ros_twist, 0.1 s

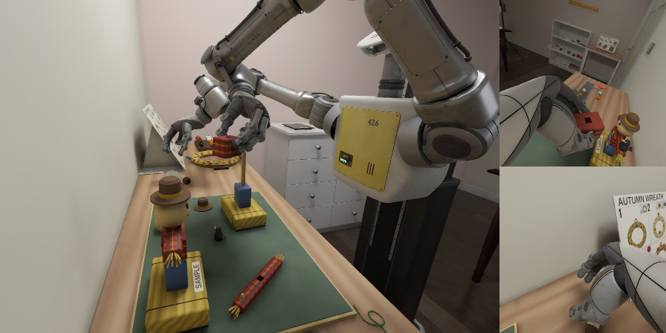R 656 -306 938, 39 33 -86, 64 -76 0, 50, tips 13 18 134, 26 84 136, 7 83 136, -11 43 71. L 554 104 1053, 61 46 -64, 60 -80 1, 30, tips 15 -26 134, 25 -73 135, 7 -72 135, -11 -46 60. Base. Camera 665 553 1156, -31 -90 -31, -95 31 3

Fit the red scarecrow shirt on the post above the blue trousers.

right_twist: {linear: {x: 0.000, y: 0.000, z: 0.000}, angular: {x: 0.00, y: 0.00, z: 0.00}}
right_gripper: {position: 0.050}
right_thumb: {thumb_x: 0.000, thumb_y: 0.000, thumb_z: 0.000}
right_index: {index_x: 0.000, index_y: 0.000, index_z: 0.000}
right_middle: {middle_x: 0.000, middle_y: 0.000, middle_z: 0.000}
right_ring: {ring_x: 0.000, ring_y: 0.000, ring_z: 0.000}
left_twist: {linear: {x: -0.019, y: -0.050, z: 0.038}, angular: {x: -0.01, y: 0.02, z: -0.64}}
left_gripper: {position: 0.016}
left_thumb: {thumb_x: 0.000, thumb_y: 0.000, thumb_z: 0.000}
left_index: {index_x: 0.000, index_y: 0.000, index_z: 0.000}
left_middle: {middle_x: 0.000, middle_y: 0.000, middle_z: 0.000}
left_ring: {ring_x: 0.000, ring_y: 0.000, ring_z: 0.000}
cmd_vel: {linear: {x: 0.000, y: 0.000}, angular: {z: 0.00}}
